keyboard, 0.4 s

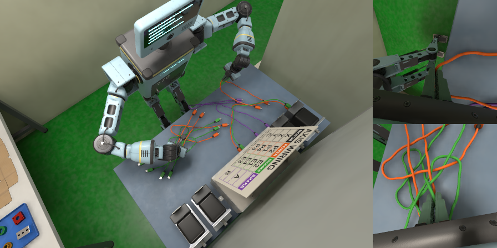R -104 1146 400, 20 88 43, 90 0 -43, 5. L 183 1149 886, -42 90 9, 53 32 -78, 4. Base. Camera 1198, -6 90 43, 100 7 0

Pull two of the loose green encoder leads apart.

R> x4 L> d44 f5 w47 k7 e9 j1 x4
